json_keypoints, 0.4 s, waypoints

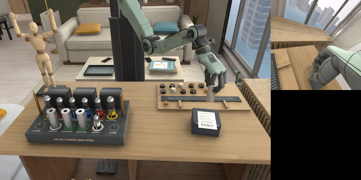R 638 476 171, 0 1 -100, 84 54 0, 29, tips 20 32 148, 30 80 150, 7 80 150, -14 51 68. Base. Camera 1511 185 703, -84 -7 -53, -6 100 -4
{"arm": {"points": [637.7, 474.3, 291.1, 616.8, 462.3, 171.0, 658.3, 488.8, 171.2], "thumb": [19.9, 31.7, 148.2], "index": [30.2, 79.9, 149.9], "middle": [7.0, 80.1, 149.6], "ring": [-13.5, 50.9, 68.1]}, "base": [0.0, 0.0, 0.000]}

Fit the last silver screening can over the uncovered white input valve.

{"arm": {"points": [677.2, 360.7, 311.9, 661.8, 353.8, 191.9, 693.1, 367.8, 192.0], "thumb": [24.9, 77.1, 128.1], "index": [27.1, 55.0, 141.5], "middle": [6.6, 56.4, 139.4], "ring": [-13.5, 52.3, 67.7]}}
